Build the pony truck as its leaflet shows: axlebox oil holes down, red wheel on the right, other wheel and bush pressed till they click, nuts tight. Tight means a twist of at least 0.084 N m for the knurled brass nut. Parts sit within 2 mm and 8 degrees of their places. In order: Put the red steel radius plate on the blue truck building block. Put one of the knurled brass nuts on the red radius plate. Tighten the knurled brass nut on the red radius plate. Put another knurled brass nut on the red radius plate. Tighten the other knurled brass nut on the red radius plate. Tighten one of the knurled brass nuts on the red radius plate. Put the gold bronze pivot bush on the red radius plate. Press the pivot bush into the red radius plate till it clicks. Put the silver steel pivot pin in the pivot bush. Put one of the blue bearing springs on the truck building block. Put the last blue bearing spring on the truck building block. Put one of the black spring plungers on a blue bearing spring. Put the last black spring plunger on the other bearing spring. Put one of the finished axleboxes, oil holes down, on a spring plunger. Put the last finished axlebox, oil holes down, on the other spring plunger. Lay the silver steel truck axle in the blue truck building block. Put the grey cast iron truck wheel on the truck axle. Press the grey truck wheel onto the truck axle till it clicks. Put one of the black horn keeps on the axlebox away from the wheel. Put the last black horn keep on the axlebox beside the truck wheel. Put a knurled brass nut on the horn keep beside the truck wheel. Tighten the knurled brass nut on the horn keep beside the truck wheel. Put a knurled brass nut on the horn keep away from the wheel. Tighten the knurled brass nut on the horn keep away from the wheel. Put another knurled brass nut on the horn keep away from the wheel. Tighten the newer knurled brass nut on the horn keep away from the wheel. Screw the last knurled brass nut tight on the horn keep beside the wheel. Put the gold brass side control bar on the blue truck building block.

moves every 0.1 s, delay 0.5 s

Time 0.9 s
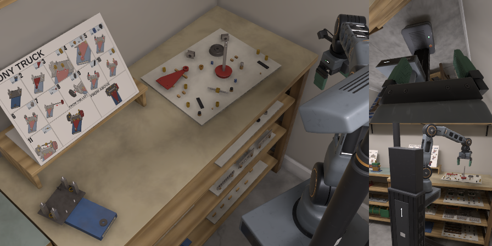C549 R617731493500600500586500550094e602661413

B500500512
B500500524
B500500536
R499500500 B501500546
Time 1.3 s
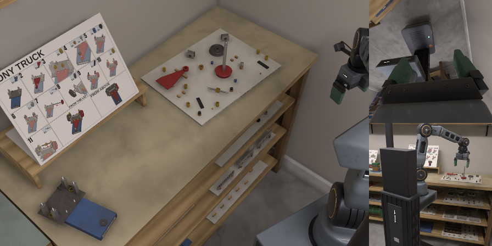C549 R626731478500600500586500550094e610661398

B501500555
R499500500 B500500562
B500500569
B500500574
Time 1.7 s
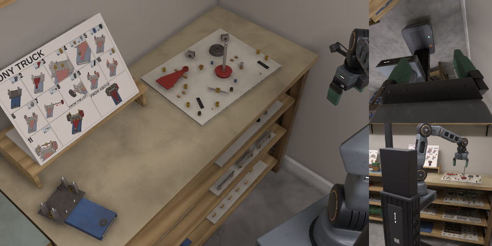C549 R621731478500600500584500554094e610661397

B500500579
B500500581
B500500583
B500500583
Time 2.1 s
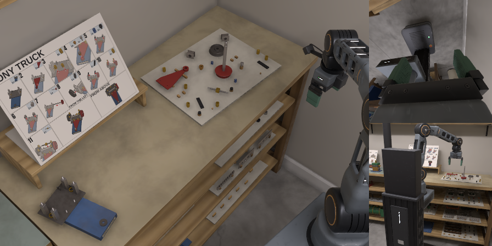C549 R604731478500600500574500567094e606661396

B500500581
B500500577
B500500572
B500500567
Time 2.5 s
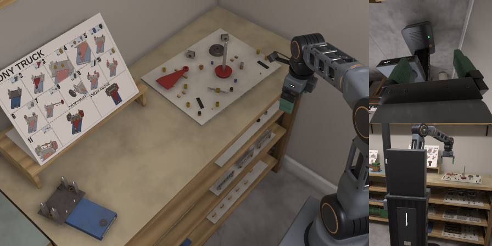C549 R580731472500600500557500582094e602661393

B500500559
B500500550
B500500540
B500500530
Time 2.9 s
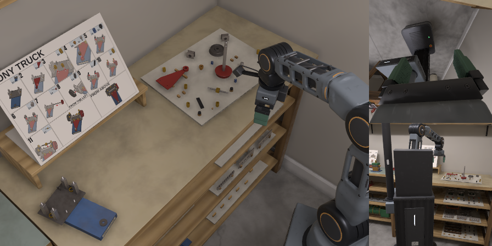C549 R558731461500600500536500593094e598661389

B500500519
R501500501
B504500495
B513500481
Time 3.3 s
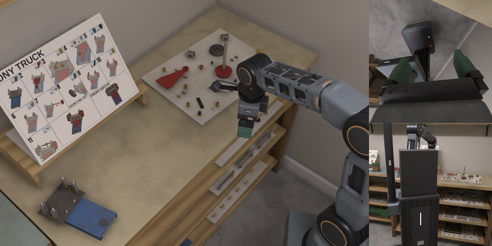C549 R545731450500600500520500598094e595661386

B524499466
B534499452
R500500501 B541498441
B548497433
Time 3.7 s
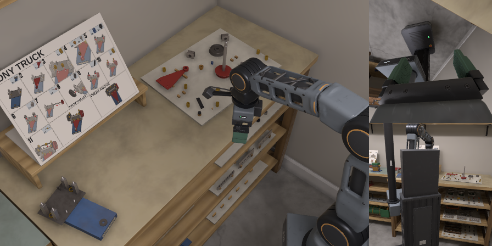C549 R541731447500600500516500599094e595661384

R500500501 B552496426
B555496425
B555496425
B553496428
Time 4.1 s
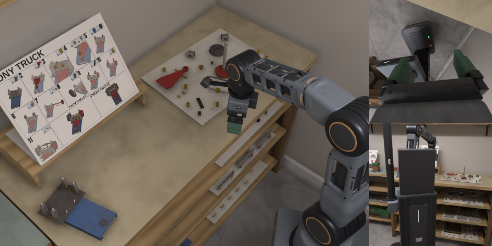C549 R539731457500600500526500597094e587661388

B549497432
B543497442
B535498453
B526499465
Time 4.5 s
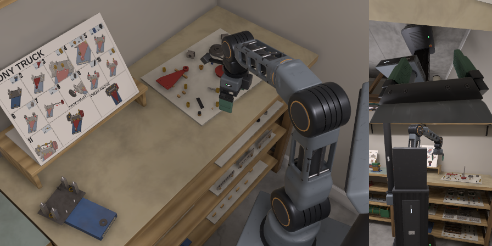C549 R537731477500600500546500589094e570661399

B516499481
R500500499
hold
hold
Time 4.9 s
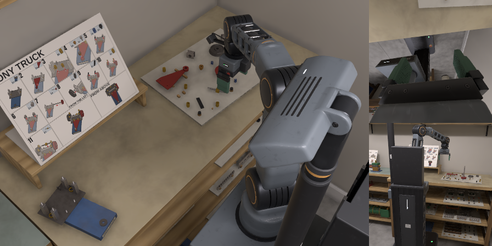C549 R539731496500600500563500578094e556661413

hold
R497501503 B500500500
R493502505500498500490
R485508512500493500500
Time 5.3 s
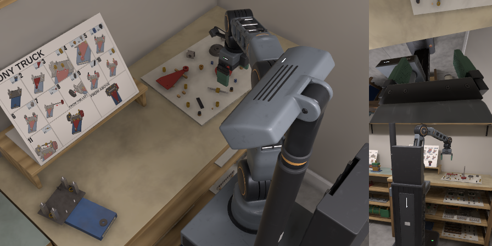C549 R540731501500600500566500575094e551661419

R478514519499487500500
R472522526499479500500
R467527530499474500500
R465531532499471500500
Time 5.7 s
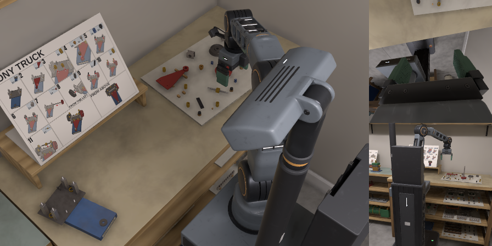C549 R539731501500600500566500575094e551661419

R465532532499470501500
R465534532500469501500
R465534532500469501500
R465534532500469501500
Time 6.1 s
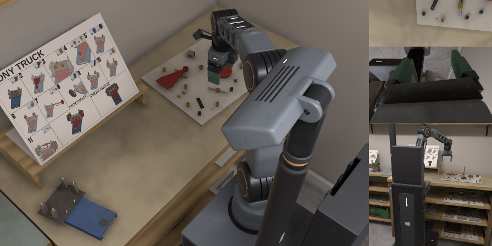C549 R529738510501600499547501588084e548663429

R466534533501470502500
R466535533501470502500
R466535532501470502500
R466535532502470501500
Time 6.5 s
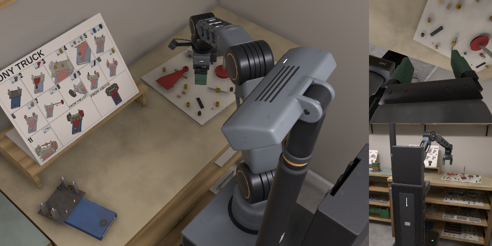C549 R515752523501600497505503600084e540672447

R468533531502473501500
R472530528502480501500
R478526523502487501500
R485518516501493501500
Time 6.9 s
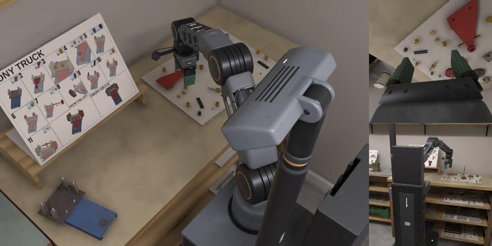C549 R500767537501600497461503592084e531686462

R491511509
R497505504
hold
hold
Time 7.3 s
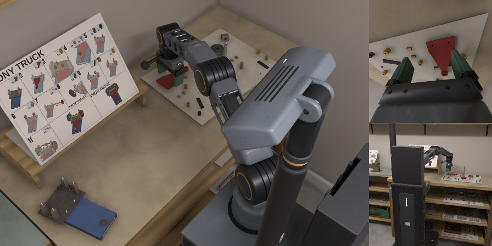C549 R488780549501600499433501574084e522707474

R500500501
hold
hold
hold
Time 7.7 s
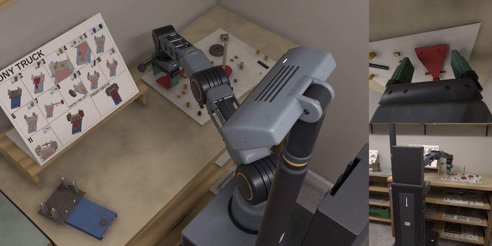C549 R485784552500600500430500571084e520720477

R501502501
R501506502500501500500
R501510503
R501512503500501500500
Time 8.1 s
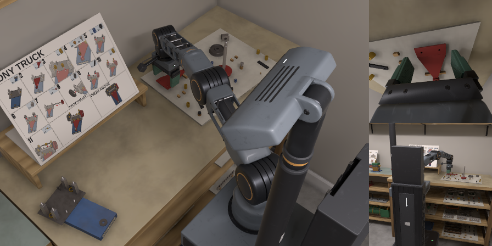C549 R485784553500600500430500571084e520720477

R500510502
R500506501
hold
R500501500
hold
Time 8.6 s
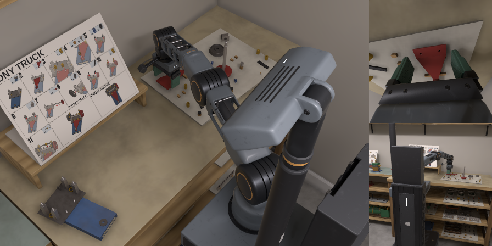C549 R485787553500600500430500572084e520722477

R500500500500500500460
R500500500500500500460
R500500500500500500460
hold
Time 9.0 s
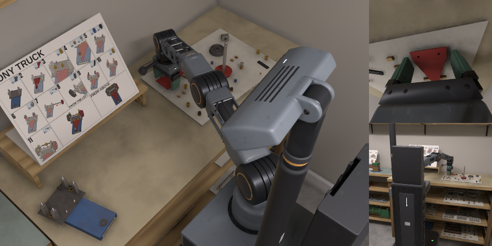C549 R485790554500600500431500572084e520725478

R500500500500500500460
R500500500500500500460
R500500500501500500490
R500500500501500500490
R500500500500500500490
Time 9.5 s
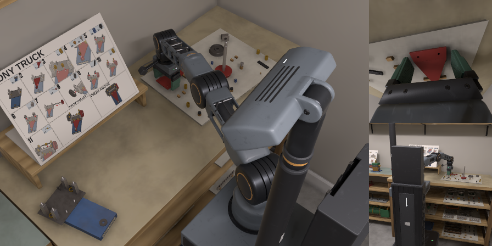C549 R485790554500600500431500572082e520725478

hold
hold
hold
hold
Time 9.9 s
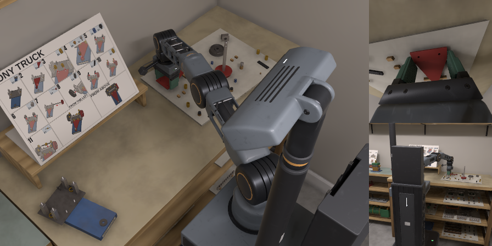C549 R485790554500600500431500572068e520724478

hold
R500496500
R500492499
R503484496
R507474492501501500500
R512467485501504500500
R514463476501507500500
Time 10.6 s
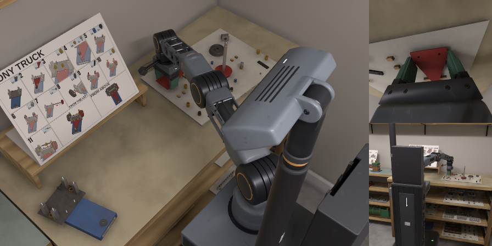C549 R485790554500600500431500572068e520725478

R510465464500509499500
R504474455499511499500
R496478447499514499500
R489478442499515500500
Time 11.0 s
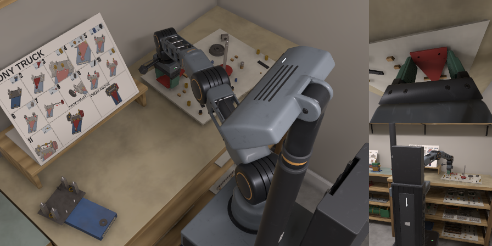C549 R486786552500600500430500572068e521718477

R481481439499515500500
R476485438499516499500
R472490439499516499500
R469492439499516500500
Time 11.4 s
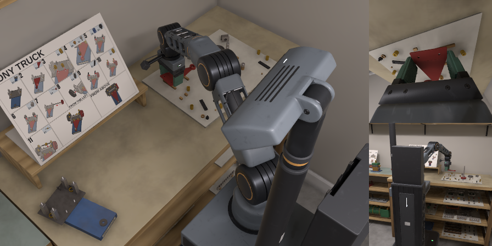C549 R490772539500600501440499580068e524694466

R467495439499516500500
R466496440499516500500
R464498441499516500500
R464500441499516500500
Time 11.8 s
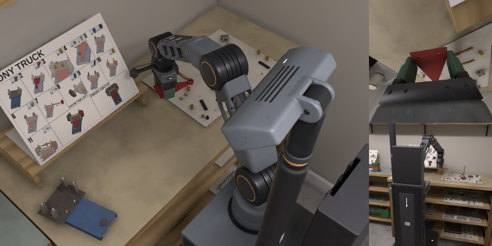C549 R483764514500600501460499591068e525678449

R463502441499516499500
R463502442499515499500
R463503442500515500500
R463505442500516500500
